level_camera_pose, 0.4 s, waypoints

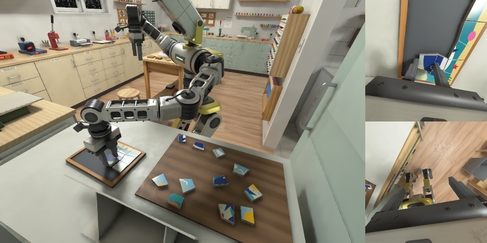R -250 214 989, 0 100 0, -46 0 89, 110. L -256 469 439, 1 100 3, 44 -4 90, 38. Base. Camera 510, 2 55 83, 100 -4 0
R438553497500600500454500589110 L436617360501600503544496590038 B500500500

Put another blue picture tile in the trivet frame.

R438554497 L437619360503600506544493590032
